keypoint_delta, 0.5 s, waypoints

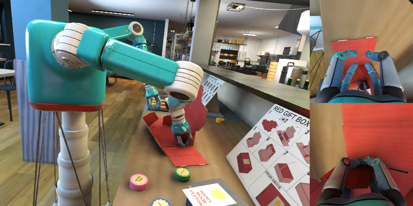R 181 405 820, 35 93 10, -83 26 50, 1, tips 0 -7 122, 7 0 121, 0 7 122, -7 0 122. L 38 345 1171, 35 92 -16, 48 -3 88, 30, tips 0 22 123, 22 0 123, 0 -22 123, -22 0 123. Base. Camera 1180, 3 26 97, 100 -10 0

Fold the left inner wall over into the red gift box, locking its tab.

R501517500493503500500500496t500514491i478500485m500477484r523500485 L500544517503500509499503501t500500500i500500500m500500500r500500500 B500500500
